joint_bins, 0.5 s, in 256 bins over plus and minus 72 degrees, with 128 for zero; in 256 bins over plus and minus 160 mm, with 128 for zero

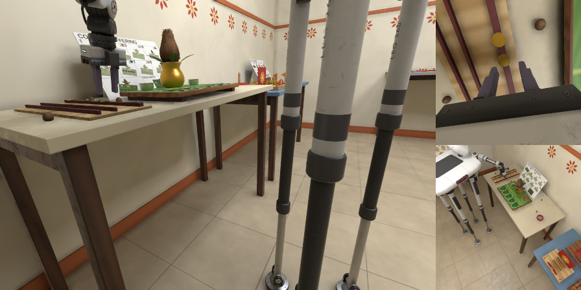R joints -48 95 97 124 101 73 -55, 679 -114 835, 22 -9 -97, -39 -92 0, 40. Torso joints 599. Base. Camera 243 496 866, 15 -93 -33, -99 -14 -5

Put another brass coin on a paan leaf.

128 127 130 126 129 127 130 92 128 128 128 128
